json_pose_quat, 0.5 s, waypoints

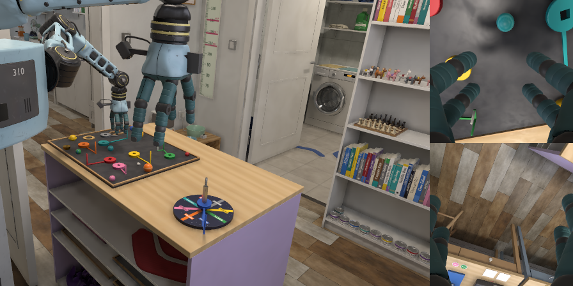R 562 -93 1219, 0 0 -100, 0 100 0, 112, tips 19 -66 131, 19 66 131, -19 66 131, -19 -66 131. L 1 660 889, 1 0 -100, -73 68 -1, 46, tips 19 31 130, 19 -31 131, -19 -31 131, -19 31 131. Base. Camera 791 -602 1400, -25 90 -35, 95 30 9
{"right": {"position": [0.562, -0.093, 1.219], "rotation": [0.001, 0.000, -1.000, 0.001], "gripper": 0.112, "thumb": [0.019, -0.066, 0.131], "index": [0.019, 0.066, 0.131], "middle": [-0.019, 0.066, 0.131], "ring": [-0.019, -0.066, 0.131]}, "left": {"position": [0.001, 0.660, 0.889], "rotation": [0.002, -0.399, 0.917, -0.003], "gripper": 0.046, "thumb": [0.019, 0.031, 0.130], "index": [0.019, -0.031, 0.131], "middle": [-0.019, -0.031, 0.131], "ring": [-0.019, 0.031, 0.131]}, "base": [0.000, 0.000, 0.000]}

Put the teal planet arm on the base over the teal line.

{"right": {"position": [0.561, -0.093, 1.219]}, "left": {"position": [-0.099, 0.684, 0.879], "rotation": [-0.001, -0.539, 0.843, 0.000], "gripper": 0.047, "thumb": [0.019, 0.031, 0.131]}}
